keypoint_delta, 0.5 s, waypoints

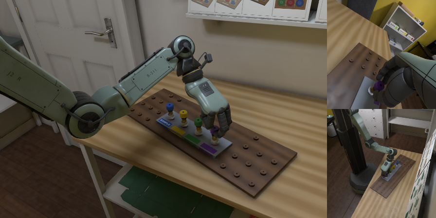R 91 581 713, -1 100 0, 56 1 -83, 28, tips 20 32 148, 31 79 150, 8 79 149, -13 51 67. Base. Camera 1473, -7 57 82, 99 12 0

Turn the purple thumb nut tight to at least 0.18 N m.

R499500499477500471527500530t500500500i500501500m500501500r500498511 B500500500
